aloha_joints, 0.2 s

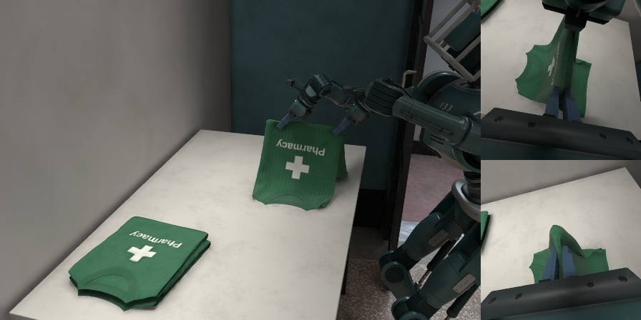R joints 73 28 -56 95 37 -98 59, 612 -166 1034, 63 -14 -76, -21 -98 1, 8. L joints 112 -3 -97 104 -111 82 -81, 415 -128 1033, 63 -14 -77, -21 -98 0, 9. Torso joints 364. Base. Camera 624 1528 1658, 7 -91 -41, -100 -8 -1
[1.949, -0.059, -1.687, 1.814, -1.935, 1.424, -1.412, 0.08, 1.274, 0.488, -0.985, 1.651, 0.649, -1.713, 1.027, 0.07, 0.364, 0.000, 0.000, 0.000]

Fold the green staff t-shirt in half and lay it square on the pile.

[1.979, -0.050, -1.651, 1.801, -1.895, 1.441, -1.445, 0.07, 1.321, 0.482, -0.979, 1.637, 0.679, -1.742, 1.016, 0.05, 0.363, 0.000, 0.000, 0.000]
